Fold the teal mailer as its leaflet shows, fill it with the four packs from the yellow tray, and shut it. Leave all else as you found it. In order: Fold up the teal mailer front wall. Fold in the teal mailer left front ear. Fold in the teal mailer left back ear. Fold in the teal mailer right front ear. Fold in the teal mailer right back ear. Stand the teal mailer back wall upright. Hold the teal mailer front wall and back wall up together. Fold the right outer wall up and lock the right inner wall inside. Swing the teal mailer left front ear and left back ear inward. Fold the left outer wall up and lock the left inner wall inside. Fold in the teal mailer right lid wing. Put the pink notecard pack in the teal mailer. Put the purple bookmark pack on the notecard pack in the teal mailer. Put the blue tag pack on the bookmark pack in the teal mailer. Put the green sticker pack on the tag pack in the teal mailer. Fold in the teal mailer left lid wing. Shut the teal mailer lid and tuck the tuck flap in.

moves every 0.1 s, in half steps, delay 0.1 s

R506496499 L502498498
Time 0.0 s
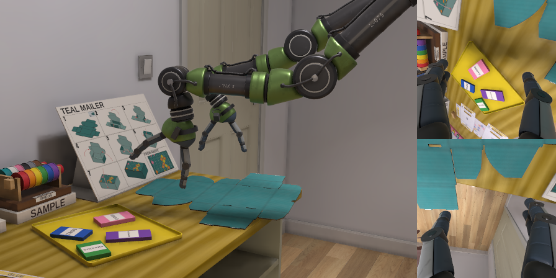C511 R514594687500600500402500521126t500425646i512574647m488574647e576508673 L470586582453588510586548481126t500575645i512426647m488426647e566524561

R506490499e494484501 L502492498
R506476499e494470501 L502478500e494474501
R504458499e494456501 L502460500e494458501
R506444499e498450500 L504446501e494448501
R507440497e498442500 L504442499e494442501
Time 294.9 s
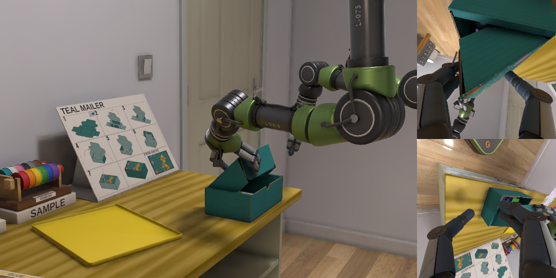C511 R566584638469585457494453412044t500469646i512530647m488530647e640533583 L524588589539577551413512548067t500542645i512456647m488459646e578536491

R507496509t500497500i500503500m500503500 L517520493479500541500t500499500i500501500m500501500
R505496507t500493500i500507500m500507500 L517518493475500538500m500501500
R505496507t500497500i500503500m500503500 L515518494472498534500i500501500
R505496507t500493500i500508500m500508500 L513518496471498528500t500494500i500504500m500504500
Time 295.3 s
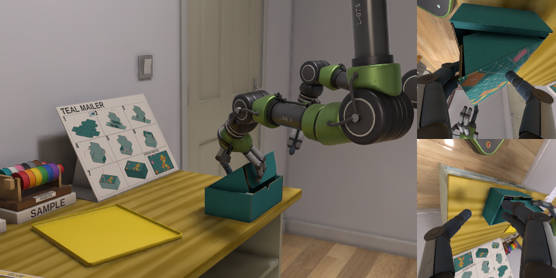C511 R567583640469585457494453412055t500463646i512535647m488535647e640533584 L526591589521589542413497549070t500544645i512455647m488458646e579536486

R505496507 L515520496472498520500t500494500i500503500m500504500
R505496507 L515518496468498509500t500498500i500501500m500502500
L516514499464498498500t500501500i500499500m500499500
L516514499463498490500t500501500i500497500m500498500
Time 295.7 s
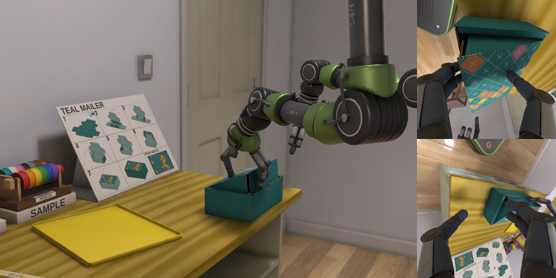C511 R567583641469585457494453412068t500457646i512542647m488542647e640532585 L527593588508596528413493550073t500546645i512455647m488457646e575536486

L516516499468498485500t500501500i500496500m500497500
L512516498478498486500i500499500
L511514498486498489500
Lt500498501
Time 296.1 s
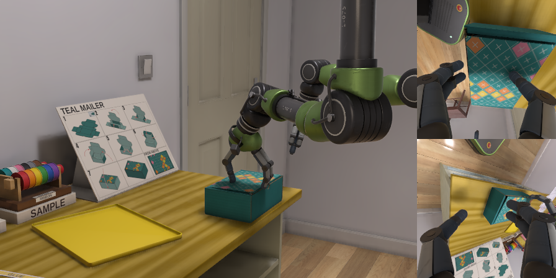C511 R567583642469585457494453412069t500457646i512543647m488543647e640532585 L530596588513599511413506549079t500550645i512452647m488455646e571537493

hold
hold
L503508496499500496500t500496501
Lt500495501
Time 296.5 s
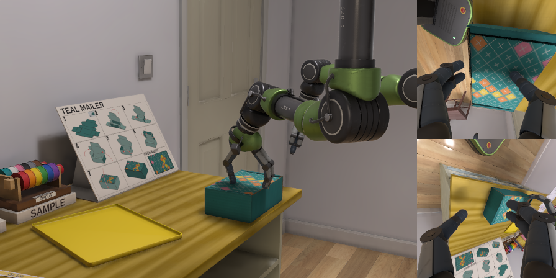C511 R568583641469585457494453412069t500457646i512543647m488543647e640532585 L530596588514599509413508548081t500551645i512453647m488454646e571537495

Lt500494501
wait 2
Lt500494501
R500498498
hold
Lt500494501
Lt500493501
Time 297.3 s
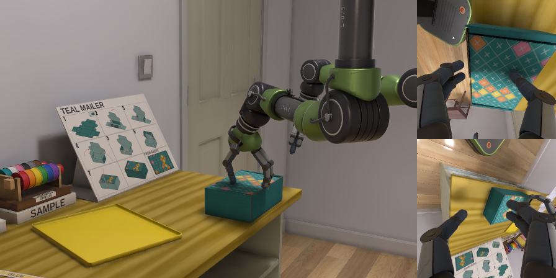C511 R567583642469585457494453412069t500457646i512543647m488543647e640532585 L530596588514599510413507549079t500550645i512453647m488454646e571537495

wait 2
L503502496t500493500
L500494500
L496488501t500493500
L491480503
L490470498t500502500m500499500
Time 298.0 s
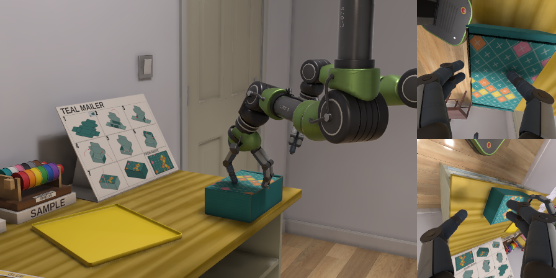C511 R567583642469585457494453412069t500457646i512543647m488543647e640532585 L530595588515599509413509549073t500544645i512453647m488454646e570537495

L491464490t500506500i500499500m500497500
L492452472t500507500i500498500
L492442450
L492440426t500505500i500496500m500496500
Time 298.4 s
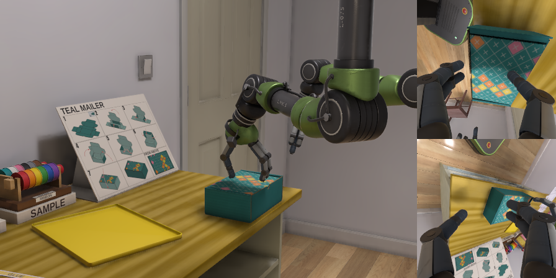C511 R567583642469585457494453412069t500457646i512543647m488543647e640532585 L528590587516598508413510548079t500548645i512452647m488452646e571537495

L495446406t500504500
L495450394t500506500i500495500m500494500
L496454388498500500500t500504500m500496500
L496456390t500506500i500494500m500494500
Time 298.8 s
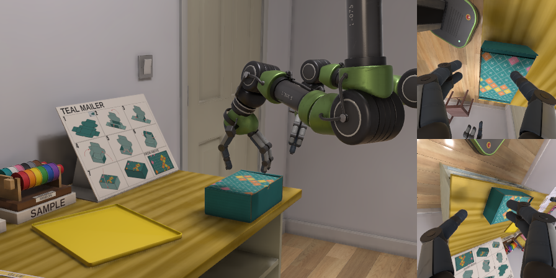C511 R567583642469585456494453412069t500457646i512543647m488543647e640532585 L527581574516598509413510548088t500553645i512448647m488448647e576536487

L497460396498500502500
L498468415498500502500
L498478437
L500486464
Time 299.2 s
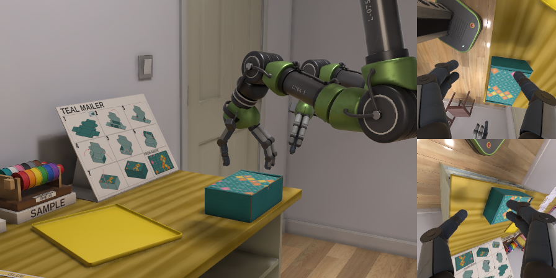C511 R567583642469585457494453412069t500457646i512543647m488543647e640532585 L526575558515598508413510548099t500559646i512443647m488443647e586533478

L501494482
L501496492498500500500
hold
hold
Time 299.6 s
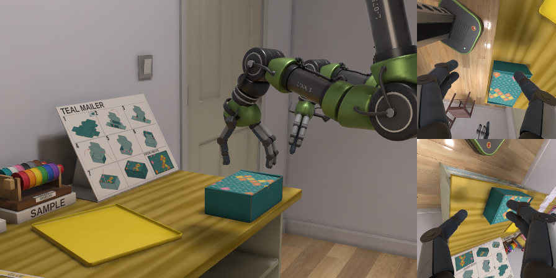C511 R567583642469585457494453412069t500457646i512543647m488543647e640532585 L526573553515599507413510548099t500559646i512443647m488442647e589532477

hold
hold
hold
hold
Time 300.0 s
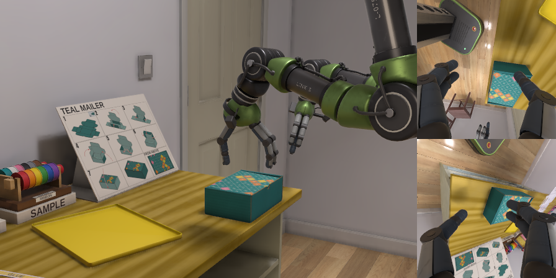C511 R567583642469585457494453412069t500457646i512543647m488543647e640532585 L526573553515599507413510548099t500559646i512443647m488442647e589532477

hold
hold
hold
hold
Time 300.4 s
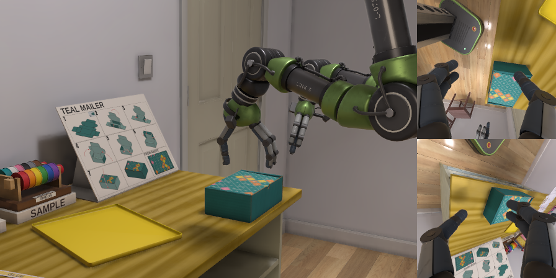C511 R567583642469585457494453412069t500457646i512543647m488543647e640532585 L526573553515599507413510548099t500559646i512443647m488442647e589532477

done
